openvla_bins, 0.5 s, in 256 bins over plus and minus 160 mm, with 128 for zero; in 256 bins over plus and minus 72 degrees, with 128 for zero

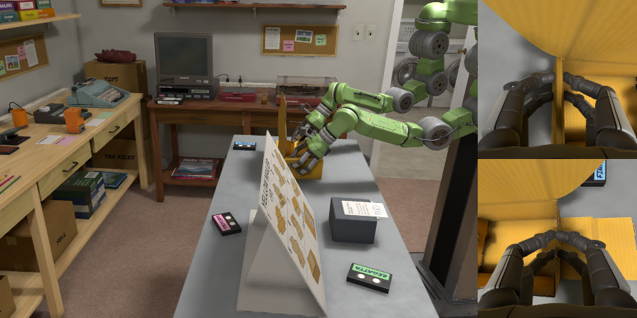R 234 -67 1616, -62 76 22, -3 -30 95, 0, tips 19 -10 145, 18 4 142, -18 7 145, -18 -8 146. L 196 28 1428, -65 65 39, 2 -50 87, 6, tips 18 13 141, 18 -9 140, -18 -11 140, -18 16 144. Base. Camera 1522, 1 -92 -40

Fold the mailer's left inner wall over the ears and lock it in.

128 128 128 128 128 128 0 128 148 117 128 101 111 128 103 110 128 154 110 128 129 128 128 128 128 0 128 128 128 128 128 128 128 128 128 128 128 128 128 128 128
